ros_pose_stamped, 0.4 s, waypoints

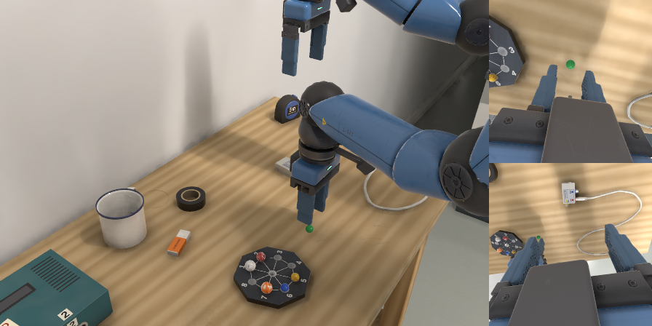R 618 -157 1094, 0 0 -100, 0 -100 0, 94. L 488 -1 875, 0 0 -100, 0 -100 0, 38. Camera 172 638 1447, 50 -67 -55, -80 -60 1
right_pose: {position: {x: 0.6184, y: -0.1571, z: 1.0940}, orientation: {x: 1.000, y: 0.000, z: 0.001, w: 0.000}}
right_gripper: {position: 0.0940}
left_pose: {position: {x: 0.4881, y: -0.0014, z: 0.8748}, orientation: {x: -1.000, y: -0.001, z: 0.000, w: 0.001}}
left_gripper: {position: 0.0378}

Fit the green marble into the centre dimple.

right_pose: {position: {x: 0.6186, y: -0.1573, z: 1.0939}, orientation: {x: 1.000, y: 0.000, z: 0.001, w: 0.000}}
left_pose: {position: {x: 0.4887, y: -0.0015, z: 0.8367}, orientation: {x: -1.000, y: -0.001, z: 0.001, w: 0.001}}
